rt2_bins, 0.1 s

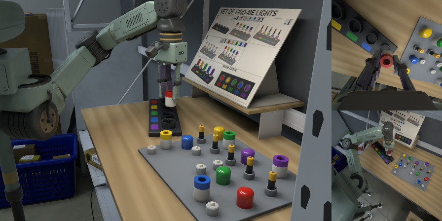R 618 29 127, 0 -1 -100, 50 -87 1, 30. Base. Camera 426 -827 376, 19 92 -33, 98 -20 -1

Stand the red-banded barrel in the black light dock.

0 130 147 129 128 128 128 209 128 128 128
